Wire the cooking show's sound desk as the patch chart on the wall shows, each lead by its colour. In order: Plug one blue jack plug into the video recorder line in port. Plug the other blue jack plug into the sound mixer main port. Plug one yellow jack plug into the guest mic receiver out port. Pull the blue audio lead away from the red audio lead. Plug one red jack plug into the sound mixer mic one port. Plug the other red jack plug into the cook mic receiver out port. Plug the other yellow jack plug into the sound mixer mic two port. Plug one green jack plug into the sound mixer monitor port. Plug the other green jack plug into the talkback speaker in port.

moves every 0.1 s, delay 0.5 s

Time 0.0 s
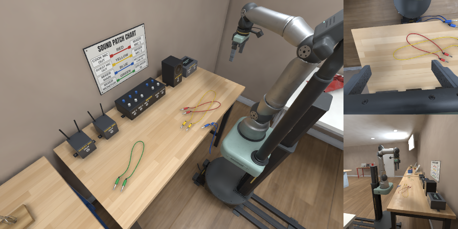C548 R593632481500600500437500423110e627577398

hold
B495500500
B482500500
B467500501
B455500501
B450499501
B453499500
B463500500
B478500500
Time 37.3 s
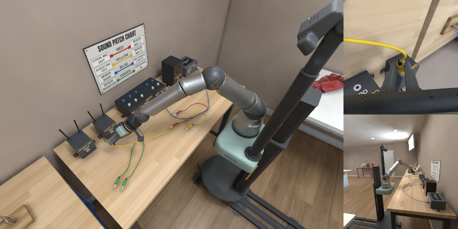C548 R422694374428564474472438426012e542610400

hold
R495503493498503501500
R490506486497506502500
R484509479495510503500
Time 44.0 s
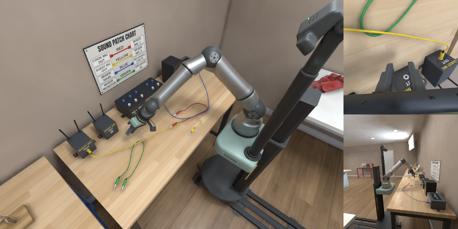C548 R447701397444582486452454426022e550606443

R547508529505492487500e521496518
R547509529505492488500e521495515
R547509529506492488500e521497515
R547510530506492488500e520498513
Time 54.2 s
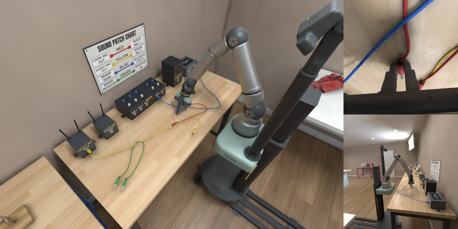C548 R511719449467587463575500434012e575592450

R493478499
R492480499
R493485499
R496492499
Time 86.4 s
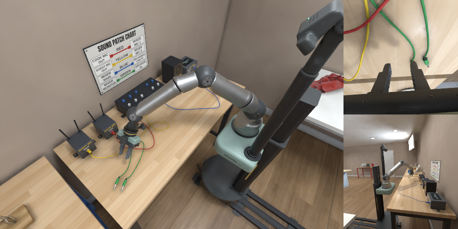C548 R440704356474583450587498451034e534619409

R497502490500493501500
hold
R500500499
hold
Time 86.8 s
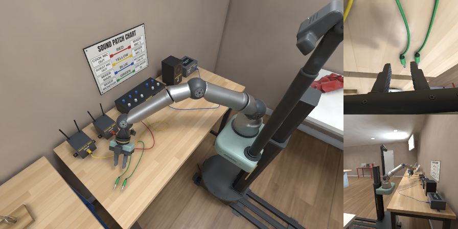C548 R437707344486582445597499475034e527633404

hold
R498508494499501500500
R497516487499502500500
R497520484500502500500
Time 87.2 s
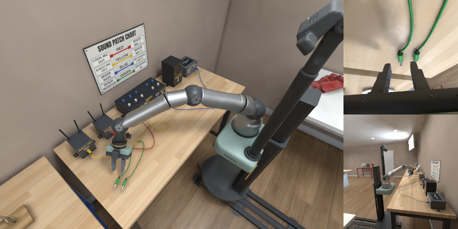C548 R436707341489582444598500481034e525637402

R497518486500502500500
R497516489
R497512492
R499507495
R500502498
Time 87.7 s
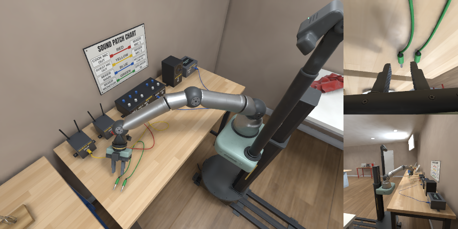C548 R435711338489582444598500480034e525640401

hold
hold
R500500500500500500466
hold
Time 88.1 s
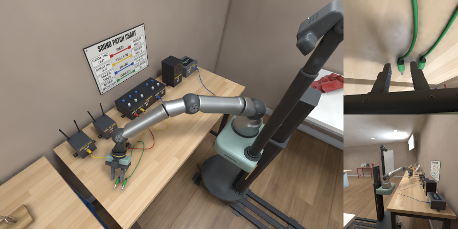C548 R434718333488582444598500478034e523647397

hold
hold
R500499500
R500492501
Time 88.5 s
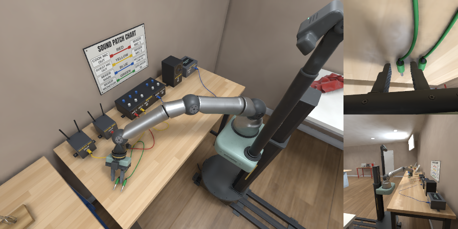C548 R434718333488582444598500478034e523647397

R500485502
R502479504
R503478506
R503480508
R502485507
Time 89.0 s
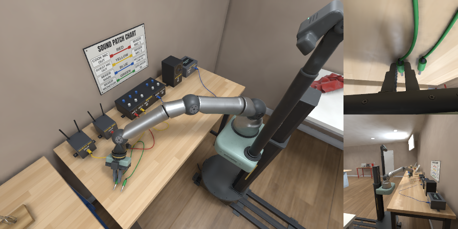C548 R434718333488582444598500478012e523646397

R501492504
hold
R500500500
hold
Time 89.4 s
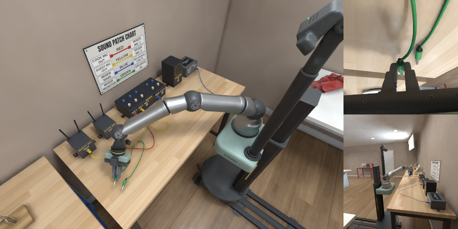C548 R435710335487582444597500478012e525641398

R500498501500501500500
R504491506500504500500
R509482514500507500500e514466507
R514472521500511500500e523453511
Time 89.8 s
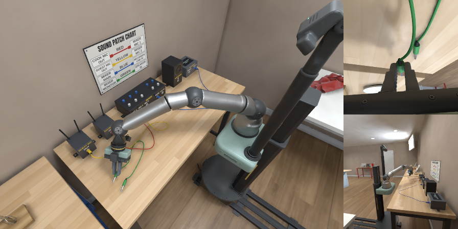C548 R435706337488582444598500478012e526638400

R517467526500514500500
R519464531500516500500
R521465533500516499500
R521468535501517499500
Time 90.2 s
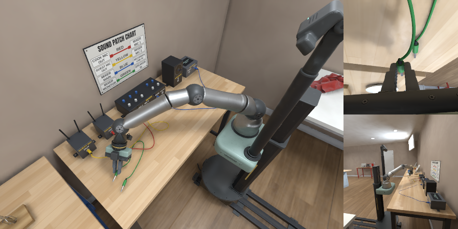C548 R437703338485582444596500474012e527634401

R521470536501517500500
R522473538500517500500
R523476541500518499500
R524480542500518499500
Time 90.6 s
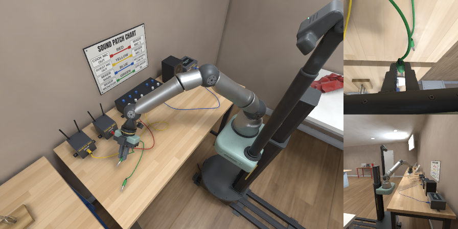C548 R445686353471581449587500450012e543607408

R524483543501517500500
R524488545501517500500
R524493546500517499500
R524497547500517499500
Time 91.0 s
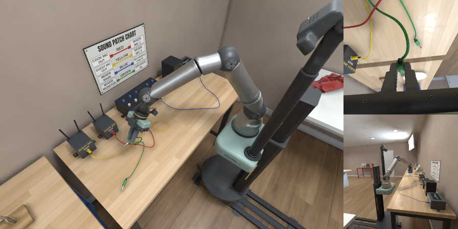C548 R455674370459582459570500428012e561592412

R524501548500517500500
R524505548500516500500
R524508547501516500500
R523510547501516499500
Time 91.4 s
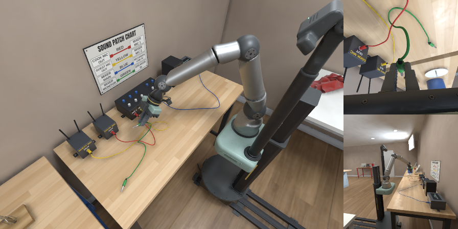C548 R466669390449582472548500412012e577583414

R523511547500516499500
R523513548500516500500
R523514547500516500500
R523516546500516500500
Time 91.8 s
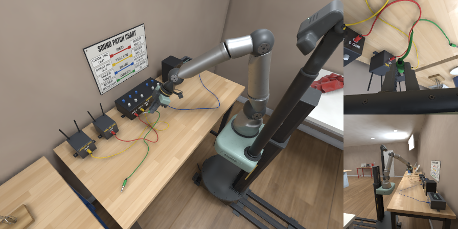C548 R476670412444581486524500403012e589579416

R523519545501516500500
R522522545501516500500
R521524544500516499500
R520526543500516499500
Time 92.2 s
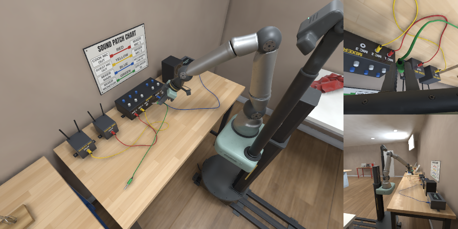C548 R486676433442581500499499400012e594578418

R520528542501516500500
R517530541500516500500
R511531539500516500500
R501531532500515500500
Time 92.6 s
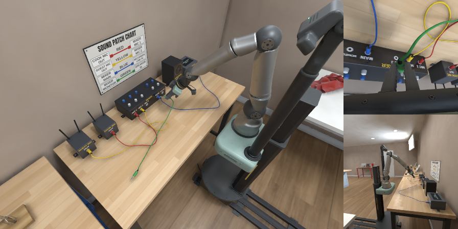C548 R494684451443581513478500402012e594578420

R492529525501513500500
R489525518501510500500e468516508
R490519511500508500500e476513506
R494509506
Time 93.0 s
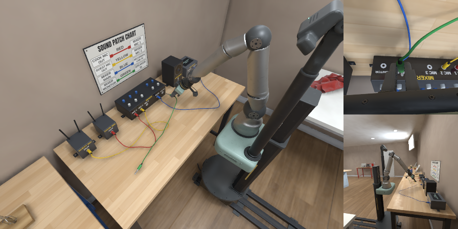C548 R502698471449582527452500412012e584582428

R497502501500501500500
hold
hold
hold
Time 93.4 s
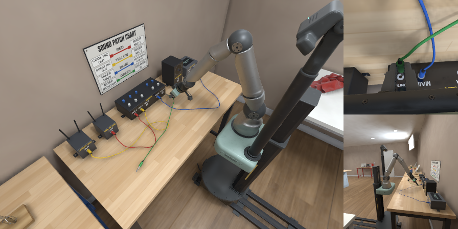C548 R498709480455582536438500422012e570588431

hold
hold
hold
hold
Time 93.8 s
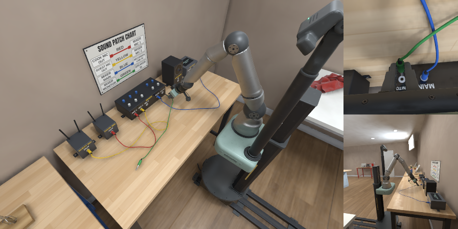C548 R498710480455582536437500422012e569589431

hold
hold
R496500505
R492500509
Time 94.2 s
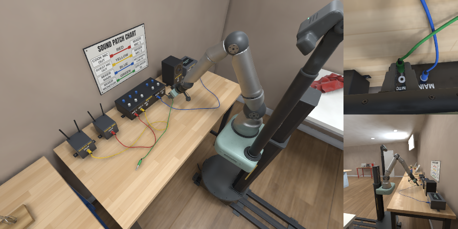C548 R498710480455582536437500422012e569589431

R491500510
R491500508501500500500
R492500507
R492500506
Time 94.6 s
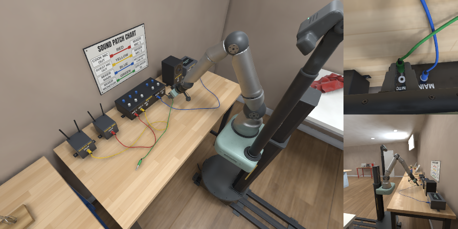C548 R497710481455582536437500422012e569589432

R492499507
R491499507
R490500508
R488500510
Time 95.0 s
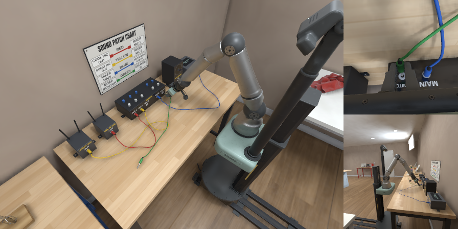C548 R493710485455582537437501422012e566591432

R488500510
R486499511
R490499509
R494499505
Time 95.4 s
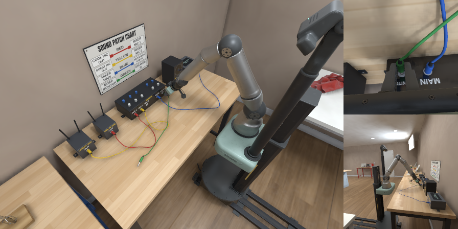C548 R489710487455582536437500422012e562593432

hold
hold
R498499502
R501499499
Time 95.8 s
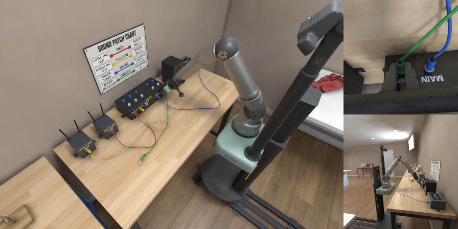C548 R487710489456583535437500422012e560594431

R502499499501500502500
hold
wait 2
R501499499500500500516
hold
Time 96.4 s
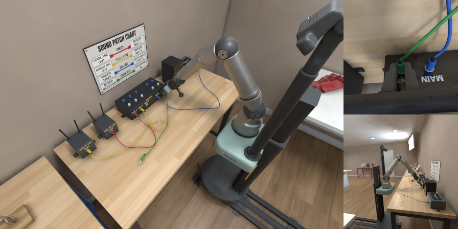C548 R487710489455582536437500422012e561594433

hold
hold
hold
hold
R501499499
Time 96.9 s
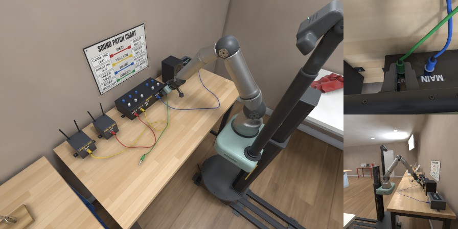C548 R487710489455581536438500422012e561594433

R505491496
R510482491
R512476483500498500500
R509476477500494500500
R502484470500489499500
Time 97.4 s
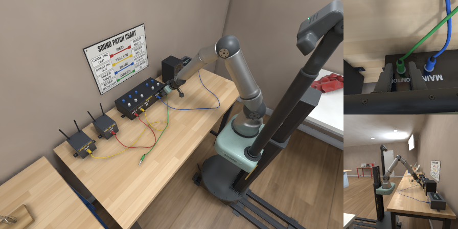C548 R487710489455581536438500422028e562594433

R494494466501484498500
R489499464501482499500
R489499464500482499503
R488498463500482499500
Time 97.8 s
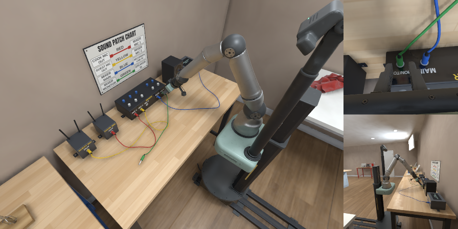C548 R491701483454581535440500420028e570587425

R488500462500482499500
R489500463500482499500
R489499463500482499500
R489500463500482499500
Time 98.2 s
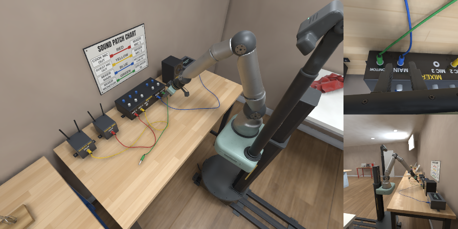C548 R489699468448582524460502408028e576585426

R489501463500482499500
R489501463500482499500e494503503
R490502463500482499500e493504502
R490502463500482499500
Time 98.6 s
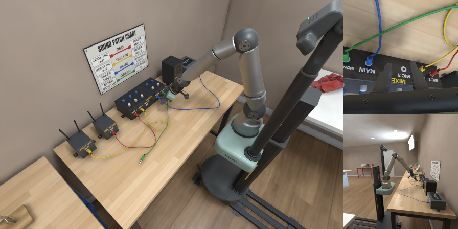C548 R484698452445583509487503401031e577585430

R490503464500482499503
R490503463500482499500
R490503464500483499500
R491504464500483499500
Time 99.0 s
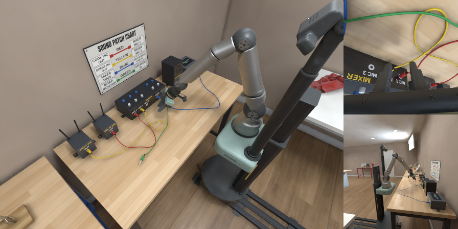C548 R480699437445584496512503401031e576585431

R491504464500482499500
R490504464500482499500
R490505464500482499500
R491505464500482499500
